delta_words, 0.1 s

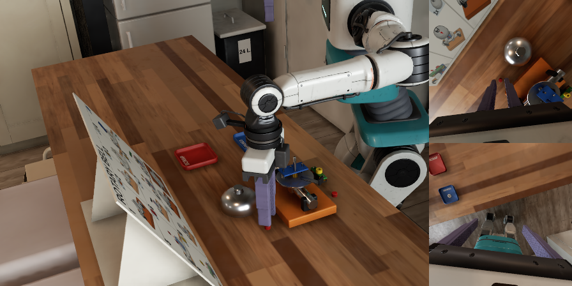R 112 450 1504, 0 100 0, 7 0 100, 128. L 43 665 858, -1 100 0, 33 0 94, 24. Base. Camera 1616, -5 50 87, 100 9 0

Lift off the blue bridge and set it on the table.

R right 0 L right 3 up 35 away 4 cw 8 open 40 B500500500
